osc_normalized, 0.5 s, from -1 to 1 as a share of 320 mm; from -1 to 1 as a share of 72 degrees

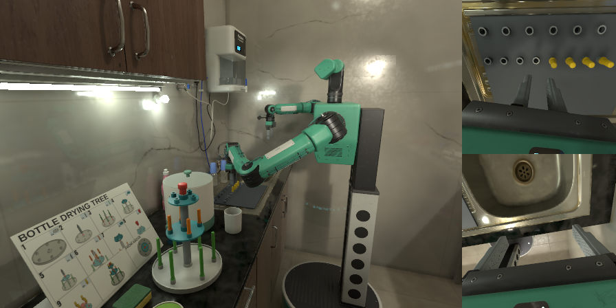R 477 -451 288, 0 1 -100, -1 -100 -1, 110. L 593 78 91, -1 1 -100, -19 -98 -1, 26. Base. Camera 120 1424 609, 33 -91 -23, -94 -34 -2

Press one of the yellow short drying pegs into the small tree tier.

[-0.001, 0.000, 0.000, 0.000, 0.000, 0.000, -1.00, 0.035, -0.081, -0.040, -0.002, -0.001, 0.134, 0.53, 0.000, 0.000, 0.000]
